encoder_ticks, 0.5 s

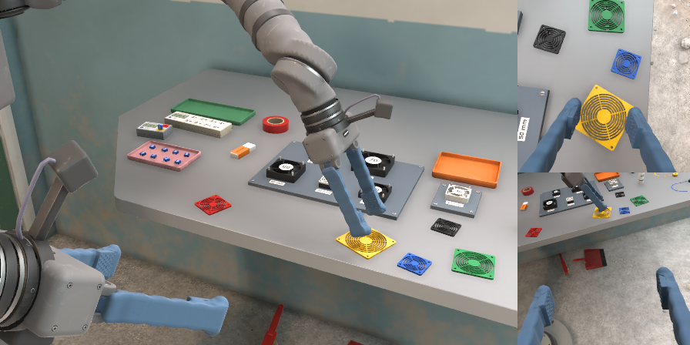R joints 37 65 -27 104 -92 79 -68, 546 -272 192, 31 75 -58, 93 -37 1, 124. L joints 98 25 -120 79 -113 52 33, 719 132 47, 45 -11 -89, -25 -97 0, 56. Camera 747 -659 537, -22 86 -47, 97 24 -1
2473,2783,1746,3226,1000,2944,1271,124,3162,2333,685,2943,768,2641,2427,56

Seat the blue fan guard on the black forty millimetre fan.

2472,2783,1746,3225,1001,2943,1271,124,3139,2313,690,2902,773,2629,2415,40
